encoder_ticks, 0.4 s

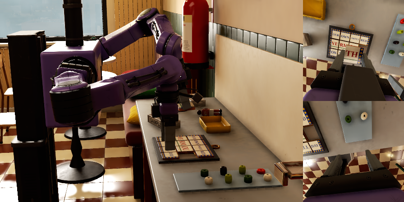R joints 171 90 16 139 57 115 9, 339 -301 883, 0 1 -100, 5 -100 -1, 72. L joints 120 5 78 99 -47 -99 123, 419 -70 942, 26 8 -96, 5 -100 -7, 54. Torso joints 647. Base. Camera 230 -1532 1296, 5 97 -23, 100 -6 -2
3988,3073,2227,3634,2692,3356,2148,72,3410,2105,2935,3176,1517,925,3448,54,647,0,0,2048

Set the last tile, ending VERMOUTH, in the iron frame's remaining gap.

3743,3285,2524,3648,2431,3627,1869,72,3282,1961,2862,3076,1367,1020,3464,49,647,0,0,2048
